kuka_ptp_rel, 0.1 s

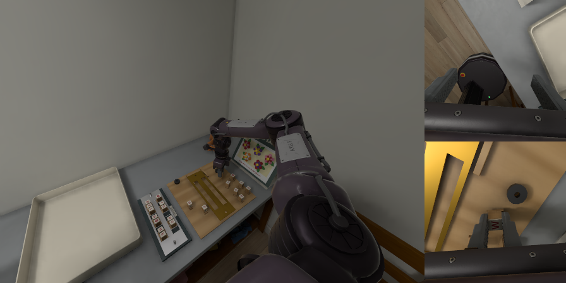R joints 94 66 -121 66 -65 12 -107, 473 -546 42, 0 0 -100, 32 -95 0, 19. L joints 153 42 -147 113 -67 36 -172, 444 266 292, 0 0 -100, 67 -75 0, 110. Torso joints 740. Base. Camera 114 -68 668, 54 -61 -58, -75 -66 0

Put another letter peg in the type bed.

R: PTP_REL {A1 2.49, A2 0.90, A3 0.68, A4 1.33, A5 -2.90, A6 -0.77, A7 0.02}
R: GRIP(0.0)
